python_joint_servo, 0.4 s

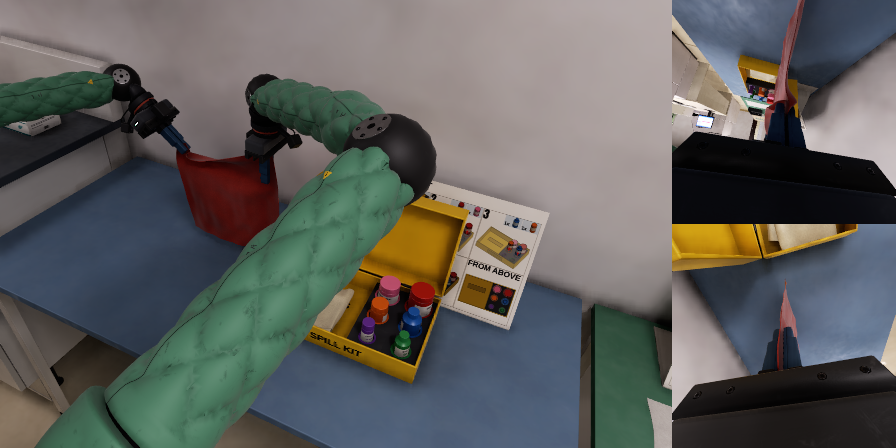R joints 114 19 -117 80 -63 74 -37, 894 -3 1036, 0 4 -100, -100 1 0, 2. L joints 91 51 -87 85 -49 66 -62, 890 236 1053, 2 -75 -66, 100 3 0, 2. Torso joints 613. Base. Camera 84 -507 1634, 74 29 -61, 40 -91 6
right.servo_j([1.981, 0.326, -2.046, 1.395, -1.101, 1.289, -0.648])
right.gripper.move(0.002)
left.servo_j([1.586, 0.891, -1.520, 1.490, -0.847, 1.152, -1.082])
left.gripper.move(0.002)
torso.move(0.613)
base.move(0.000, 0.000, 0.000)

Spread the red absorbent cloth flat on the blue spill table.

right.servo_j([1.981, 0.304, -2.061, 1.379, -1.115, 1.305, -0.644])
right.gripper.move(0.001)
left.servo_j([1.580, 0.876, -1.519, 1.462, -0.848, 1.175, -1.112])
left.gripper.move(0.000)
